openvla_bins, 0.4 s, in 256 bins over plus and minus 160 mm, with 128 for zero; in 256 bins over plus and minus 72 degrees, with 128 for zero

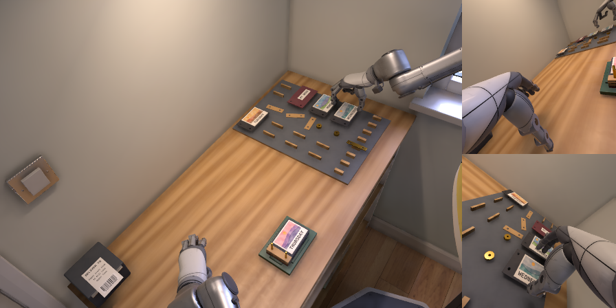R 419 -179 1289, 6 65 75, -79 -43 44, 75, tips 11 5 134, 26 96 135, 7 96 135, -11 44 71. L -66 291 940, 14 37 92, 27 88 -39, 104, tips 9 10 133, 25 -112 135, 6 -113 135, -11 -113 131. Base. Camera 956, -9 -66 -75

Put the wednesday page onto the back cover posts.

133 128 136 128 128 128 186 128 128 128 128 128 128 128 128 128 128 128 128 128 128 128 128 128 128 255 128 128 128 128 128 128 128 128 128 128 128 128 128 128 128
